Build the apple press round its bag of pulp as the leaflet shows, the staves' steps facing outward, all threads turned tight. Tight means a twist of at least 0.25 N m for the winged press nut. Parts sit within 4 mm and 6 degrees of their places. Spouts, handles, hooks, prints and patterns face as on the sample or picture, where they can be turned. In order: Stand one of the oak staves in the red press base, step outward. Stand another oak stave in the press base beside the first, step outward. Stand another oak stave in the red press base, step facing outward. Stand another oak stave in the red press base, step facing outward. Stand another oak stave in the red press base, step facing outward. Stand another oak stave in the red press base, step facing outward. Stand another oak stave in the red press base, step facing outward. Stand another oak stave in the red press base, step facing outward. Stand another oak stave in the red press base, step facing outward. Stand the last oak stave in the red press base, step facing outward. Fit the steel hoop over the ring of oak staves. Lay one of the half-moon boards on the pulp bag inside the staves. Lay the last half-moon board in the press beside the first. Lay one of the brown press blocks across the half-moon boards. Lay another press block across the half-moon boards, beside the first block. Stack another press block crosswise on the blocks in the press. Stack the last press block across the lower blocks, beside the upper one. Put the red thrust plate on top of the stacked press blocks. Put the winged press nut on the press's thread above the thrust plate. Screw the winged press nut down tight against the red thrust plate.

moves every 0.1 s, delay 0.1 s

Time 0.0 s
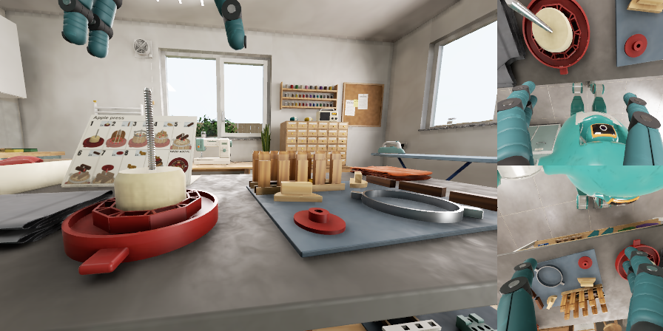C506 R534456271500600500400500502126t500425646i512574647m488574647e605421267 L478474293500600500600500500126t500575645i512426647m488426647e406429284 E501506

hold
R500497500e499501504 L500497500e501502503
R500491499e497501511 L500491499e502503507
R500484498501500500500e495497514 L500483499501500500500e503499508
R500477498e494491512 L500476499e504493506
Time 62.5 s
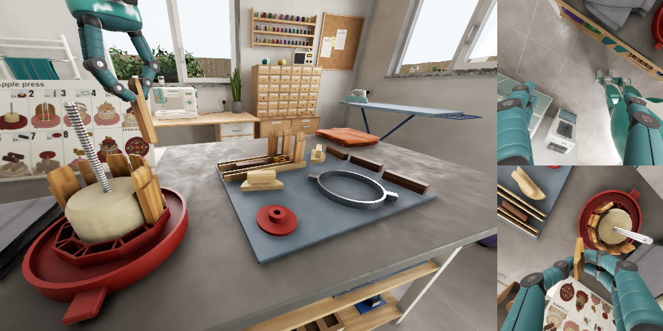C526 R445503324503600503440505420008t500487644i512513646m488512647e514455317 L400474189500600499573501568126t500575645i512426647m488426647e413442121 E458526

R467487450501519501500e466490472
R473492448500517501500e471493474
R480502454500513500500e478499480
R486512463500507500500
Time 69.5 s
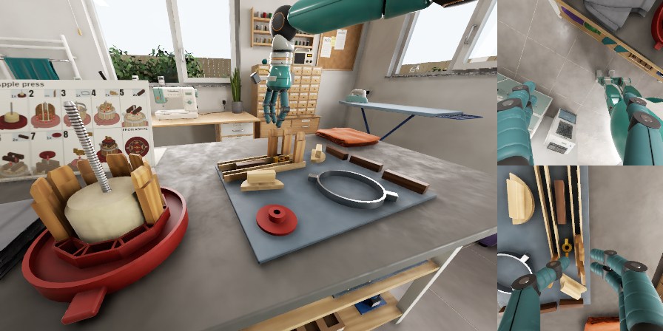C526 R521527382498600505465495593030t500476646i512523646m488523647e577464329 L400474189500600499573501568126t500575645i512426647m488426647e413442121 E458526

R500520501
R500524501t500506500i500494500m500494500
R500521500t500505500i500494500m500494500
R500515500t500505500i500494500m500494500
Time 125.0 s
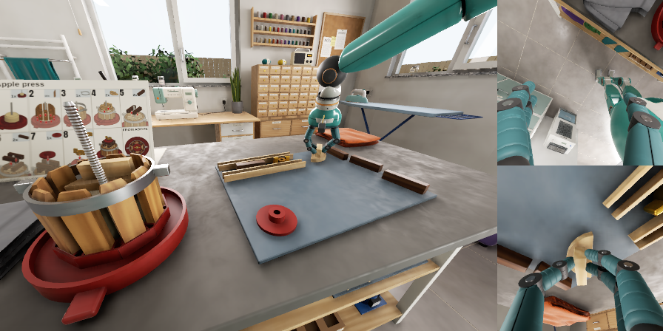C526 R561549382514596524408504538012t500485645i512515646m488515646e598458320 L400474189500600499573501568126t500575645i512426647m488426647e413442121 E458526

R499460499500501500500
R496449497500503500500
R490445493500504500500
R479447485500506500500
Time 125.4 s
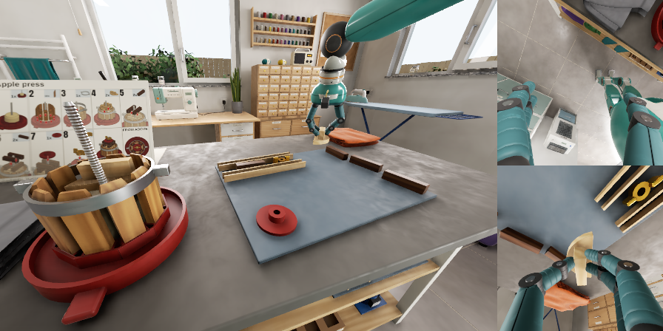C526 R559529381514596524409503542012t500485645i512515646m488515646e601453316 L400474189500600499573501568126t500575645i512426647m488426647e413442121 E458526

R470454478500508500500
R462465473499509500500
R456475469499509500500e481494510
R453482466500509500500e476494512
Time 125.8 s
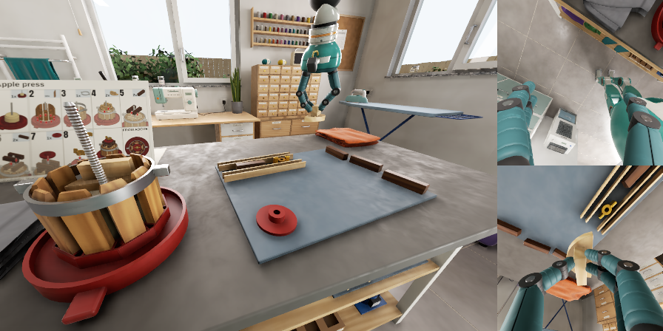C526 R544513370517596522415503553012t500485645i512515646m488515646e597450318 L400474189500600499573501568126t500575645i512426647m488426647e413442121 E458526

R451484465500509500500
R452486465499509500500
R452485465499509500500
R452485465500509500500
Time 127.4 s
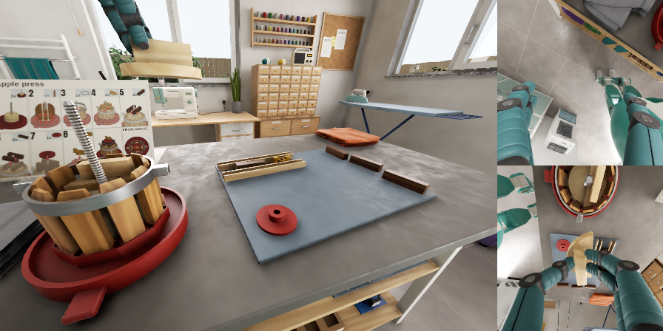C526 R461487309526596510454504588012t500485645i512515646m488515646e519432312 L400474189500600499573501568126t500575645i512426647m488426647e413442121 E458526

R452493465500509501500
R457508468500508501500
R463525473500507500500
R475543483500507500500
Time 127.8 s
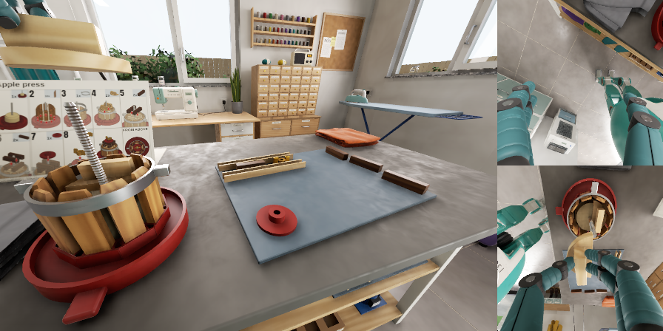C526 R442490295527596506465504593012t500485645i512515646m488515646e500437298 L400474189500600499573501568126t500575645i512426647m488426647e413442121 E458526

R487553492500506501500e486525499
R495552498500503501500e494522505
R499544499500501501500e497520505
R500532500500501500500e498516504
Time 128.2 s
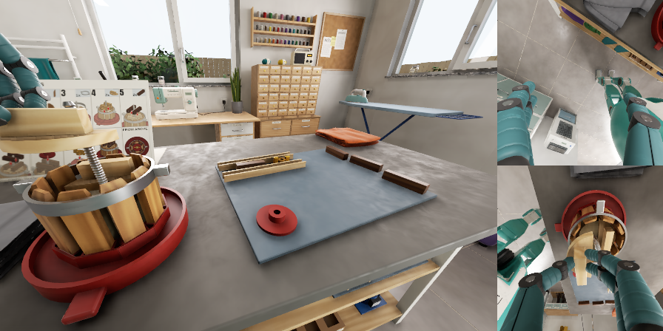C526 R438512293527596505470504595012t500485645i512515646m488515646e496448298 L400474189500600499573501568126t500575645i512426647m488426647e413442121 E458526

R500518500
R500510500
hold
hold
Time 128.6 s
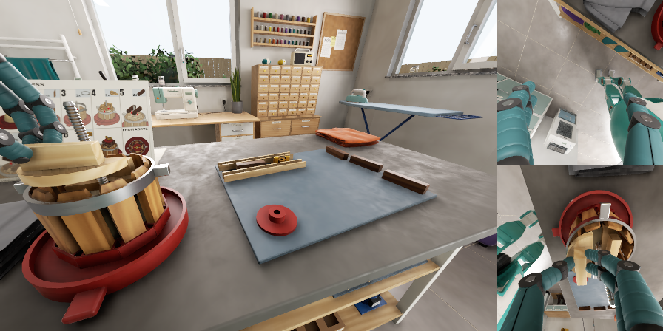C526 R438517293527596505471504596012t500485645i512515646m488515646e496450299 L400474189500600499573501568126t500575645i512426647m488426647e413442121 E458526

hold
R501503505500500499500
R501506509500500498500
R500512508500501498500
R500516505501501498500
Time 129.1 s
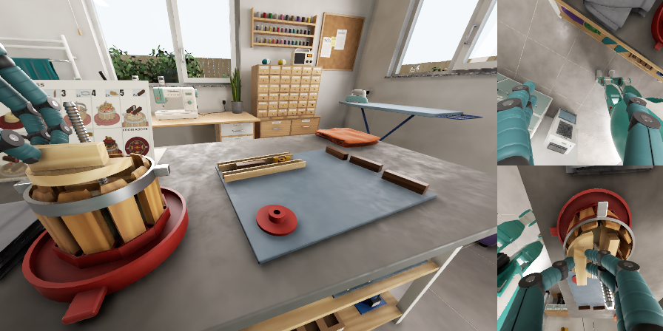C526 R439519295529596505471504596012t500485645i512515646m488515646e495452299 L400474189500600499573501568126t500575645i512426647m488426647e413442121 E458526

R500519502
R500519500
R500517500i500486495m500485494
R500513500
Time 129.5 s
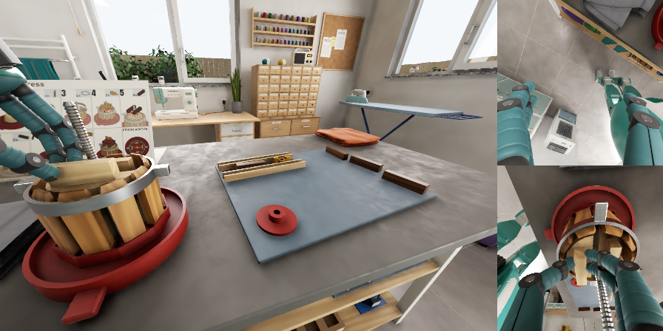C526 R439527296530595505472504596012t500485645i512515646m488515646e494457299 L400474189500600499573501568126t500575645i512426647m488426647e413442121 E458526

R500507500
hold
hold
hold
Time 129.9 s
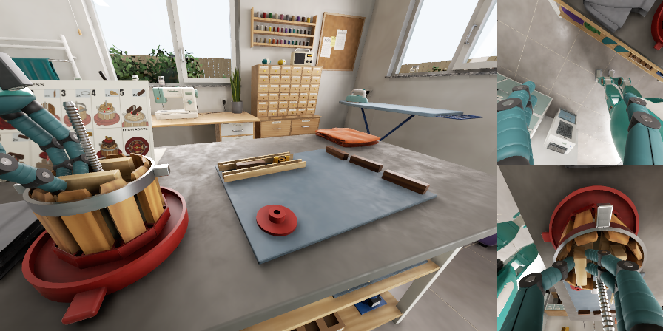C526 R439529296530595505472504596012t500485645i512515646m488515646e494458299 L400474189500600499573501568126t500575645i512426647m488426647e413442121 E458526

Rt500509496i500493497m500493497
Rt500501500i500499500m500499500
Rt500498500i500502500m500501500
Rt500497500i500503500m500503500
hold
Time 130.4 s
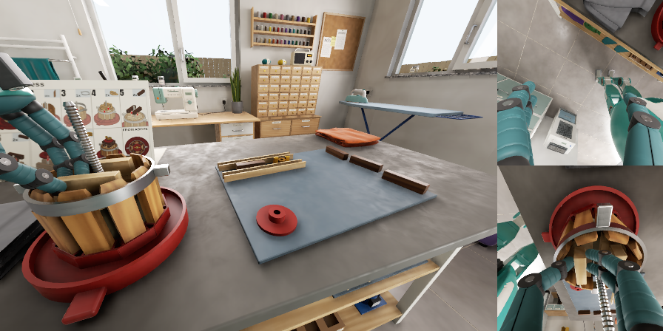C526 R439529296530595505472504596017t500483645i512517647m488517647e494458299 L400474189500600499573501568126t500575645i512426647m488426647e413442121 E458526

hold
R500497500
R500491500
R500480500i500501500
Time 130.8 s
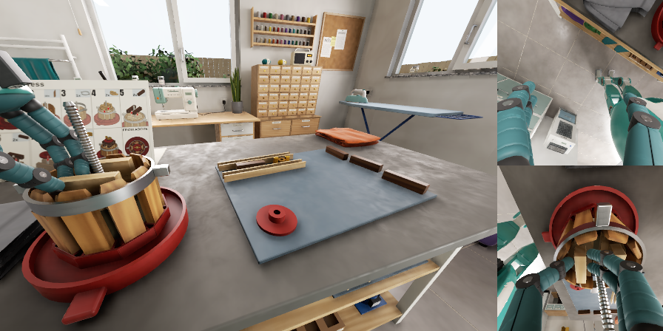C526 R439528296530595505472504596019t500482645i512518647m488518646e494458299 L400474189500600499573501568126t500575645i512426647m488426647e413442121 E458526

R500467500500499500500t500499500e503480498
R501454500499497501500t500499501m500501500e505472498
R503445500499494501500e508469498
R511444503500491501500t500499501e516467504
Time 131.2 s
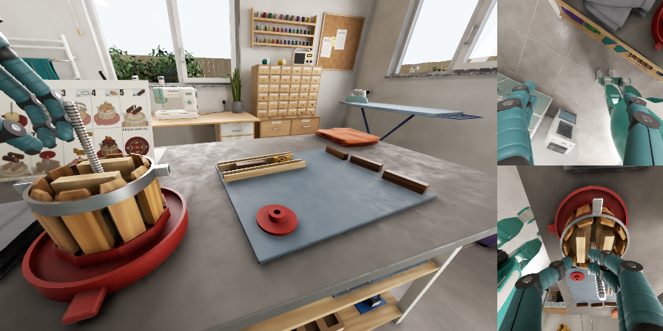C526 R439509296529596506467504594021t500481645i512519647m488519646e496447298 L400474189500600499573501568126t500575645i512426647m488426647e413442121 E458526

R523451507500488502500e528467515
R537467512499485502500e541473527
R550487516499484502500e552482535
R556504518499483502500e559491537
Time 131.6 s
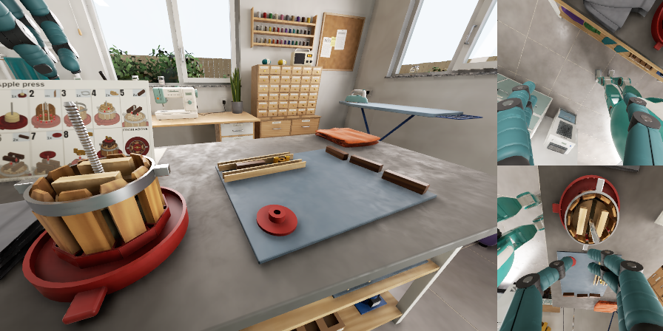C526 R454495301524597511448503586022t500480646i512519647m488519646e513435309 L400474189500600499573500568126t500575645i512426647m488426647e413442121 E458526

R557513518498482502500e560498534
R557517517498482502500
R557518517498482502500
R557517518498482502500
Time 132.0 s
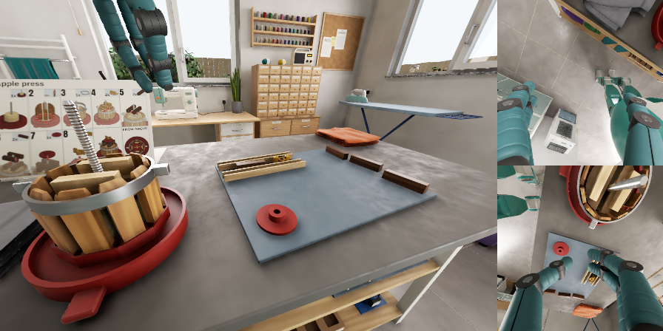C526 R478501308516598514427502569022t500480646i512519647m488519646e540436322 L400474189500600499573500568126t500575645i512426647m488426647e413442121 E458526

R557518518498482502500
R556518518498482501500e567509505
R557517518497482501500e568509498
R557517519497483501500e570511492
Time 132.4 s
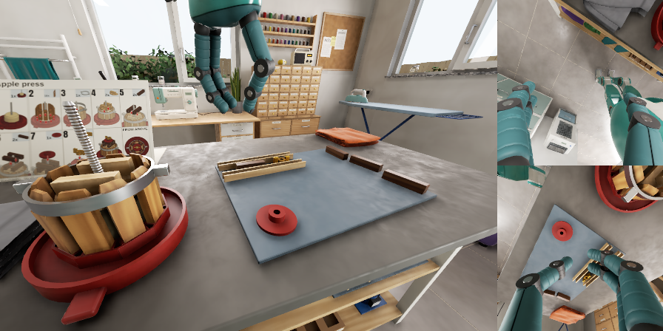C526 R503509316509599514411501546022t500480646i512519647m488519646e569440325 L400474189500600500573500568126t500575645i512426647m488426647e413442121 E458526

R557519519497483501500e568514486
R556517519498482501500e567508477
R557518518497482500500e562508471
R557517518497482500500
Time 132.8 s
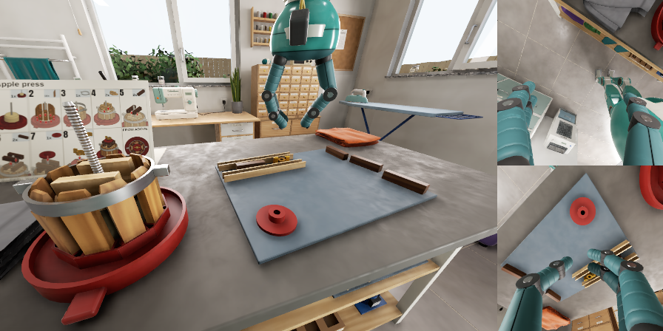C526 R527517324504599512402501522022t500480646i512519647m488519646e598445316 L400474189500600500573500568126t500575645i512426647m488426647e413442121 E458526

R556519518497482500500
R556516519498482501500
R557517519497482500500
R557517519497481499500
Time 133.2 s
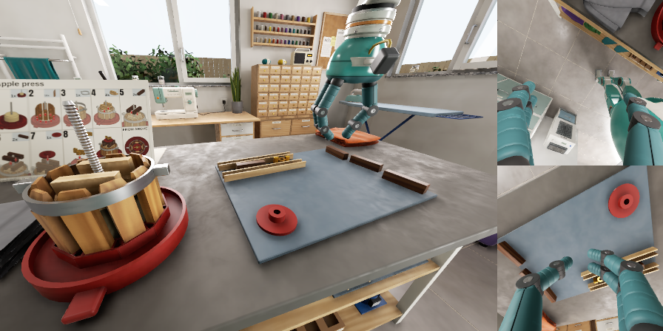C526 R551524332500600507400500496022t500480646i512519647m488519646e617447300 L400474189500600499573500568126t500575645i512426647m488426647e413442121 E458526

R556518518497481499500
R556518518497482499500e517501476
R556518518497482499500e512502482
R555518518498483499500e508501486
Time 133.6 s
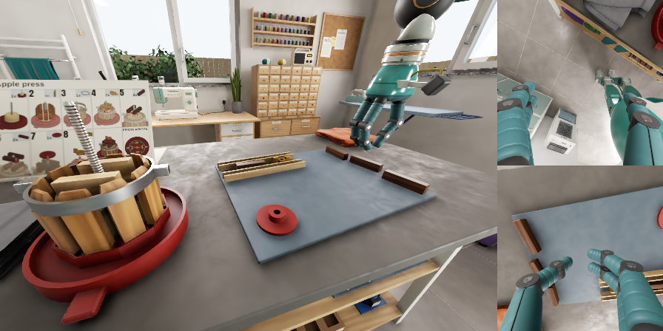C526 R575532340499600502405500469022t500480646i512519647m488519646e625447289 L400474189500600499573500568126t500575645i512426647m488426647e413442121 E458526

R556519518498486499500e505501492
R552519517499490499500e503501496
R544520515500494499500e500501501
R530520510500497499500
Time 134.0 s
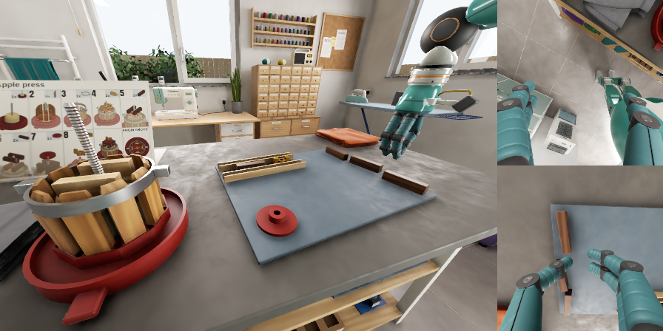C526 R597541347500600500411500455022t500480646i512519647m488519646e626448287 L400474189500600499573501568126t500575645i512426647m488426647e413442121 E458526

R515516505
R505511502
hold
hold
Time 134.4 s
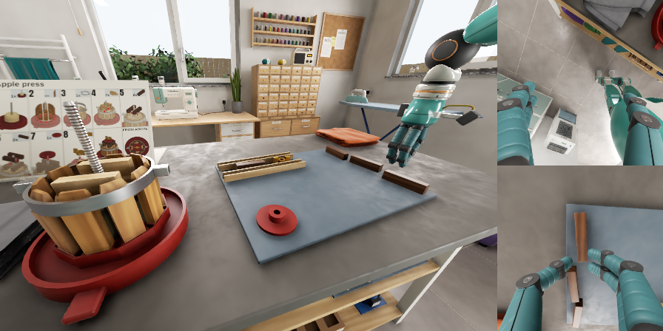C526 R602546348500600500411500454022t500480646i512519647m488519646e625448289 L400474189500600499573501568126t500575645i512426647m488426647e413442121 E458526

hold
hold
R498505499t500496500i500504500m500504500
R497512498500499500500
R498519499
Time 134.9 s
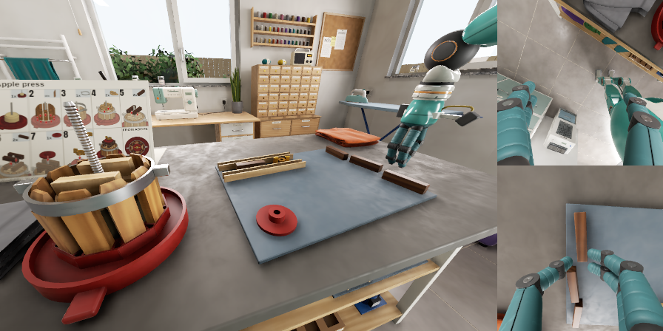C526 R601548348500600500411500454026t500478646i512521647m488521646e625448290 L400474189500600499573501568126t500575645i512426647m488426647e413442121 E458526

R499523499
R499520500
R500515500
R500508500
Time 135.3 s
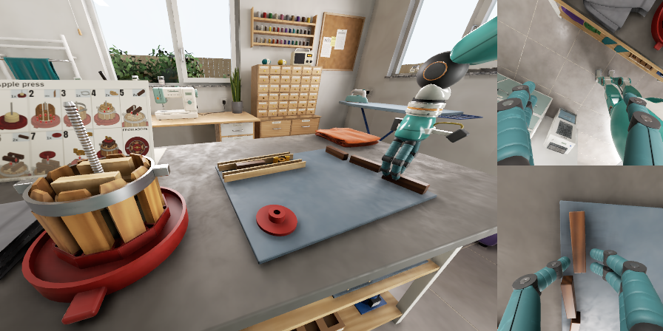C526 R601556348500600500411500454029t500476646i512523647m488523646e622449295 L400474189500600499573501568126t500575645i512426647m488426647e413442121 E458526

hold
hold
hold
Rt500506500i500491500m500492500
Ri500489500m500489500
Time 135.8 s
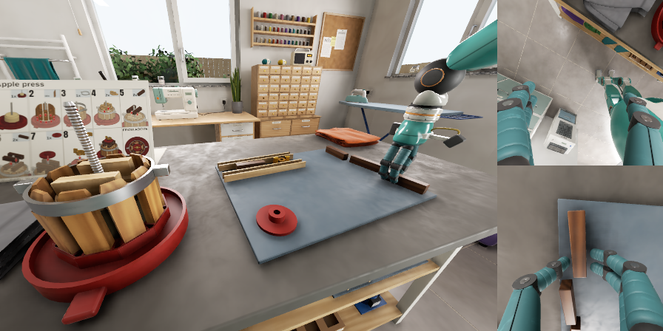C526 R601557348500600500411500454028t500477646i512522647m488522646e621449296 L400474189500600499573501568126t500575645i512426647m488426647e413442121 E458526

Rt500506500i500495500
Rt500506500i500495500m500495500
Rt500505498i500497499m500499499
Rt500510496i500492497m500494497
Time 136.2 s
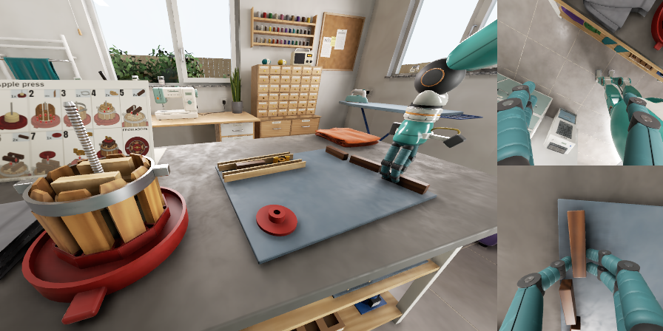C526 R601557348500600500411500454017t500482646i512516647m488515647e621449296 L400474189500600499573501568126t500575645i512426647m488426647e413442121 E458526

Rt500516493i500488495m500489495
Rt500516493i500487495m500488495
Rt500516493i500486495m500487495
hold
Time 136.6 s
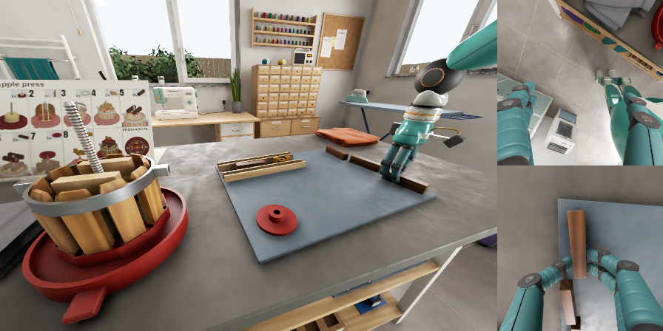C526 R601557348500600500411500454015t500483645i512515647m488515646e621449296 L400474189500600499573501568126t500575645i512426647m488426647e413442121 E458526

hold
R500494500
R500485500
R500471500
R500458500e513498477
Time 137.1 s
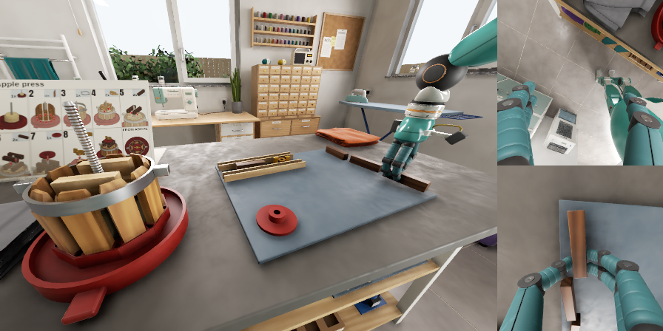C526 R601552347500600500411500454015t500483645i512515647m488515646e624448292 L400474189500600499573501568126t500575645i512426647m488426647e413442121 E458526

R496448499499501500500e513499476
R490442497
R478444494500501500500
R466452492500502500500
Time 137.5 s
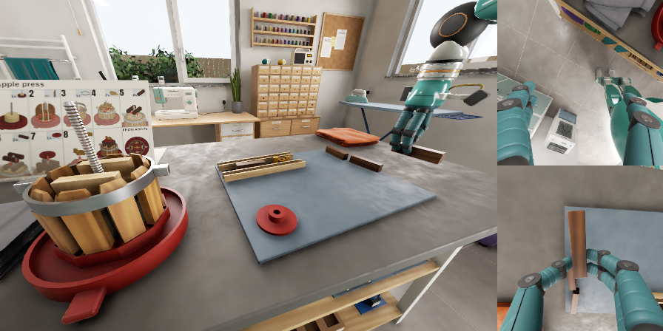C526 R597530347500600500411500455015t500483645i512515647m488515646e628447283 L400474189500600499573501568126t500575645i512426647m488426647e413442121 E458526

R453463490
R445474488499501500500
R441482486499502500500
R440485486
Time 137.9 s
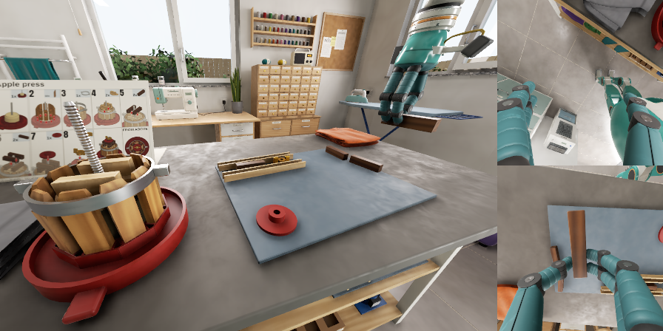C526 R577515342501600500410501456015t500483645i512515647m488515646e625446288 L400474189500600499573501568126t500575645i512426647m488426647e413442121 E458526

R440486486500502501500
R439487486500502501500
R439487485499502501500
R440487486
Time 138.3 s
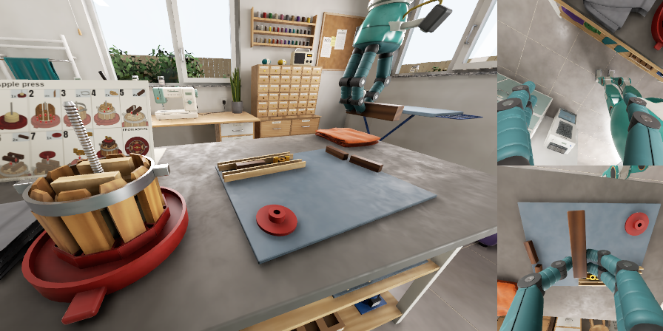C526 R551509336500600500409500459015t500483645i512515647m488515646e614445303 L400474189500600499573501568126t500575645i512426647m488426647e413442121 E458526

R440486486500502501500
R440486486e455495534 Le499500500
R440487486500502500500e451491530
R440486486500502500500e446493527
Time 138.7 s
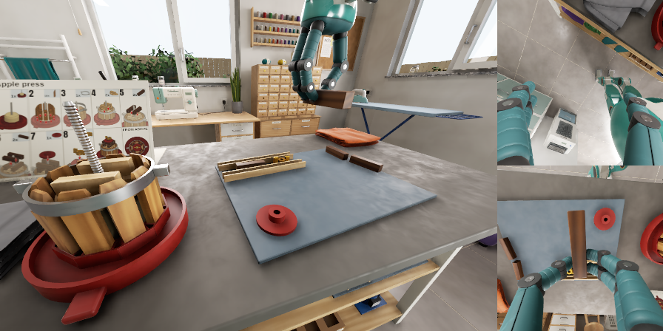C526 R525503330500600500408500461015t500483645i512515647m488515646e595443317 L400474189500600499573501568126t500575645i512426647m488426647e413442121 E458526

R440487485499502500500e444494523
R440487485499502501500
R440486486500502501500
R440486486
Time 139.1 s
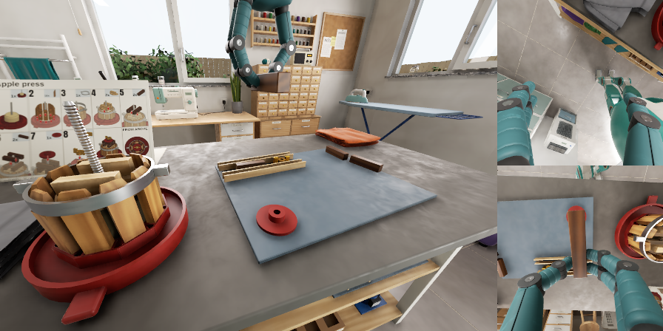C526 R499497323500600500407500464015t500483645i512515647m488515646e570441325 L400474189500600499573501568126t500575645i512426647m488426647e413442121 E458526

R440486485500501501500
R440486485500502500500e440492496
R440486486500502500500e440491490
R440487486e441493485
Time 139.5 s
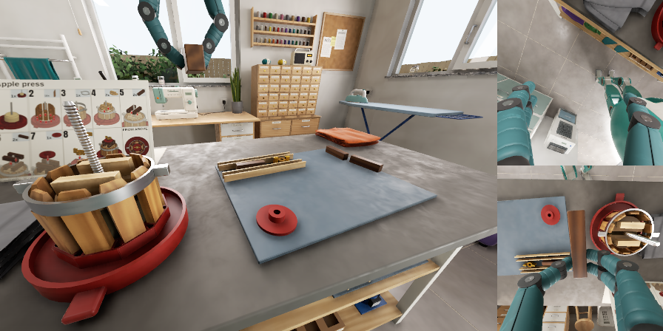C526 R473491317501600500406501467015t500483645i512515647m488515646e543438323 L400474189500600499573501568126t500575645i512426647m488426647e413442121 E458526

R440489485500501501500e442496481
R441493486500502501500
R445507487501502501500
R452523489501502501500
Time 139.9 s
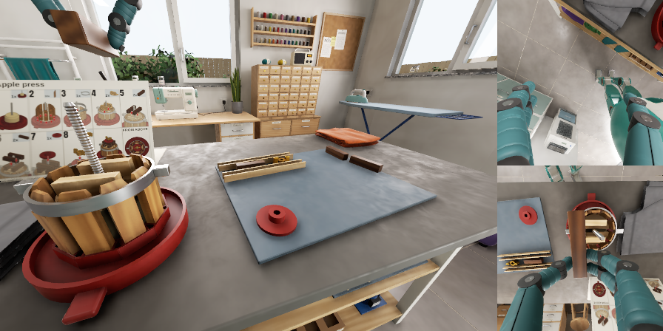C526 R447488311500600499405500469015t500483645i512515647m488515646e519438314 L400474189500600499573501568126t500575645i512426647m488426647e413442121 E458526

R466542493
R481554496500501501500e483525498
R493555499
R498547500
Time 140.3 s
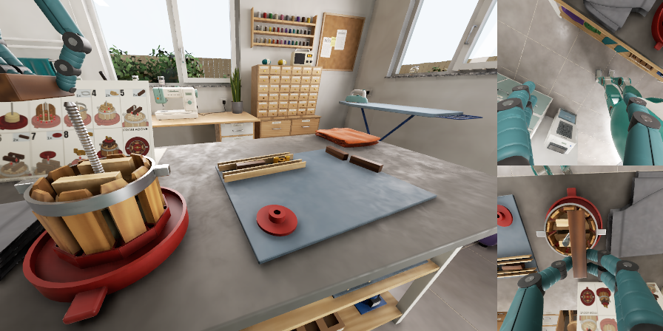C526 R435507308500600500404500471015t500483645i512515647m488515646e509449312 L400474189500600499573501568126t500575645i512426647m488426647e413442121 E458526

R500533500
R501520500
R501509500
hold
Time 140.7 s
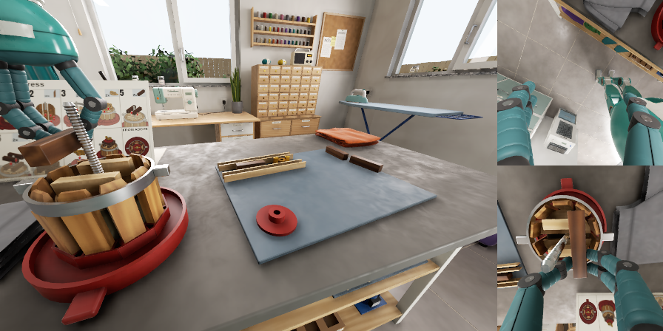C526 R435519308500600500404500470015t500483645i512515647m488515646e509454313 L400474189500600499573501568126t500575645i512426647m488426647e413442121 E458526

hold
hold
R500505500500501499500
R501510500
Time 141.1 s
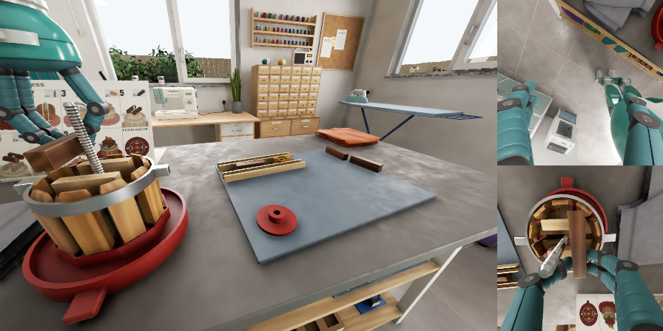C526 R435520308500600500404500471015t500483645i512515647m488515646e509455313 L400474189500600499573501568126t500575645i512426647m488426647e413443121 E458526

R501513500
R501512500
R500508500
hold
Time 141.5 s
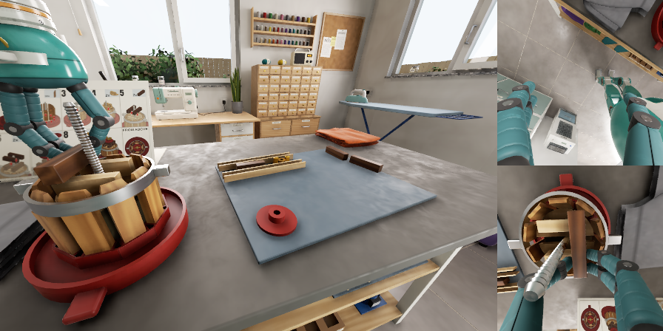C526 R435525308501600500404500471015t500483645i512515647m488515646e509457313 L400474189500600499573501568126t500575645i512426647m488426647e413442121 E458526

hold
hold
Rt500508497i500493497m500494498
Rt500499500i500499500m500499500
Rt500498500i500502500m500502500
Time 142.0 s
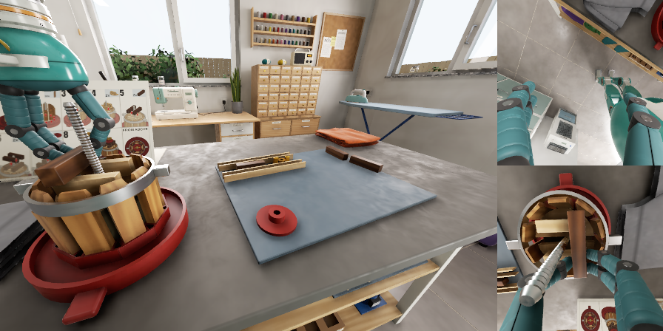C526 R435525308500600500404500471016t500482645i512515647m488515646e509457313 L400474189500600499573501568126t500575645i512426647m488426647e413442121 E458526

Rt500498500i500503500m500503500
Rt500497500i500504500m500504500
Rt500496500i500506500m500505500
Rt500497500
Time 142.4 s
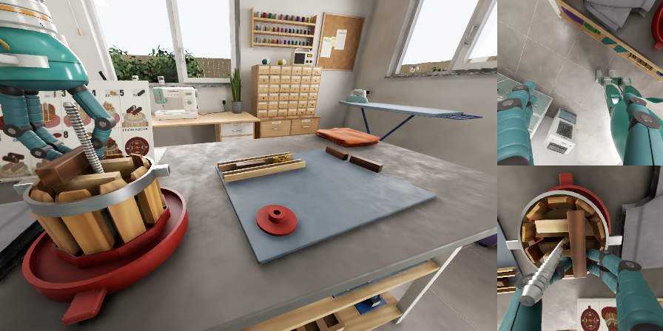C526 R435525308500600500404500471023t500478646i512519647m488519646e509457313 L400474189500600499573501568126t500575645i512426647m488426647e413442121 E458526

Rm500503500
hold
hold
R500496500
R500490500
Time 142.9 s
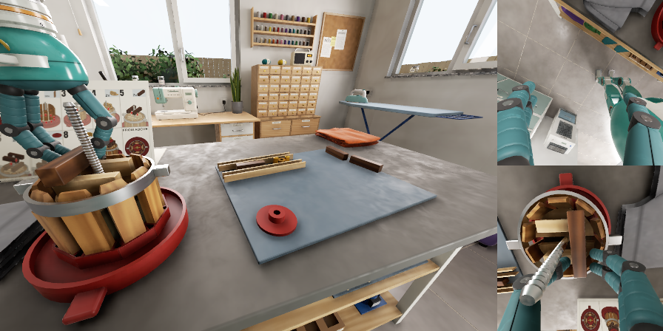C526 R435524308501600500404500471028t500477646i512522647m488522647e509457313 L400474189500600499573501568126t500575645i512426647m488426647e413443121 E458526

R500485500e500489498
R500484500
R500488500
R500494499
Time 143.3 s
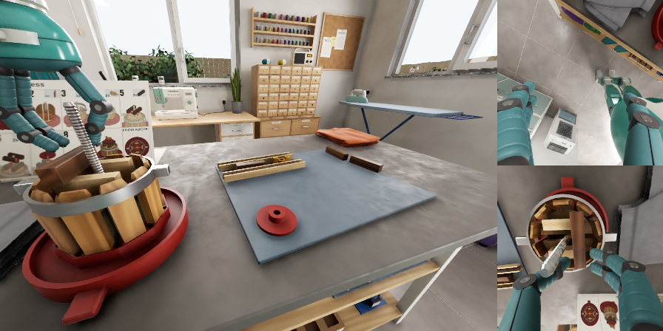C526 R435518308500600500404500471028t500477646i512522647m488522647e509453313 L400474189500600499573501568126t500575645i512426647m488426647e413443121 E458526

hold
hold
hold
R501495501t500492500i500508500m500508500
R504489503t500484500i500516500m500517500
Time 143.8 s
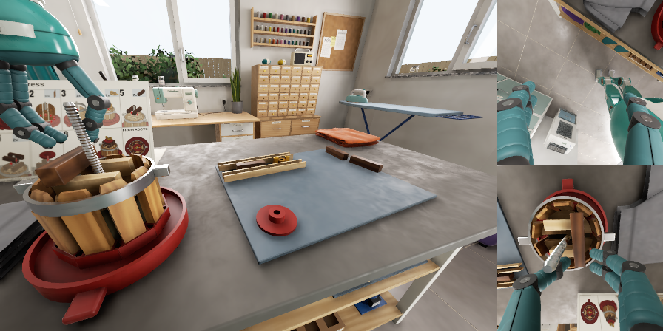C526 R435517308501600500404500471030t500476646i512523647m488523647e509453313 L400474189500600499573501568126t500575645i512426647m488426647e413442121 E458526

R512486511t500476500i500524500m500524500
R522488520t500473500i500527500m500528500
R533498529500501500500t500473500i500527500m500527500
R540509534500502500500i500519499e538500521
